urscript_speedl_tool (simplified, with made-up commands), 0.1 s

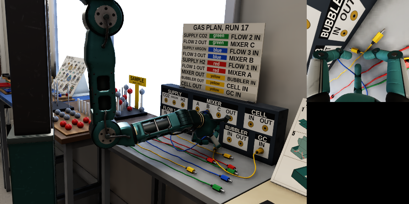R 253 409 1110, 48 76 45, -51 65 -56, 32, tips 0 -25 137, 21 12 136, -21 12 137. Base. Camera 456, 1 22 98, 100 -3 0

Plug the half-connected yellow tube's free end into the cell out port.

speedl(in_tool([0.041, 0.062, 0.095, -0.01, -0.01, 0.14]), a=5)
rq_move(198)
set_thumb([0.000, 0.000, 0.000])
set_index([0.000, 0.000, 0.000])
set_middle([0.000, 0.000, 0.000])
set_base([0.000, 0.000, 0.00])
